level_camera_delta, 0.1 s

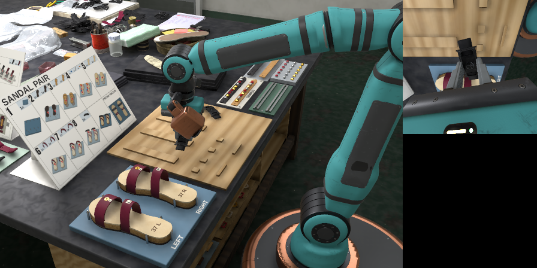R -58 674 1008, 1 100 1, 97 0 -22, 27. Camera 805, -1 55 83, 100 1 0

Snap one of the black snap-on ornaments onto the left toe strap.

R454493447499507501473
